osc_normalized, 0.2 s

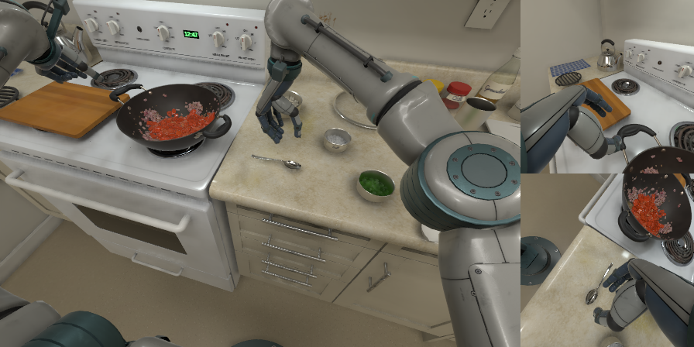R 550 75 102, -9 -54 -84, 14 82 -55, 40, tips 15 20 122, 21 75 123, 4 75 123, -12 75 120, -27 76 108. L 570 587 172, 55 -15 -82, -26 -96 0, 45, tips 15 -18 122, 24 -77 123, 6 -77 123, -9 -32 78, -18 -33 70. Camera 126 21 445, 64 17 -75, 26 -96 0

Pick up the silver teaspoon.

[0.004, 0.005, -0.024, -0.043, 0.004, 0.064, 0.14, 0.000, 0.000, 0.000, 0.000, 0.000, 0.000, 0.000, 0.000, 0.000, 0.000, 0.000, 0.000, 0.000, 0.008, 0.001, 0.054, 0.008, -0.060, -0.013, -0.014, 0.022, 0.03, 0.000, 0.000, 0.000, 0.000, 0.000, 0.000, 0.000, 0.000, 0.000, 0.000, 0.000, 0.000, 0.000, 0.000, 0.000]
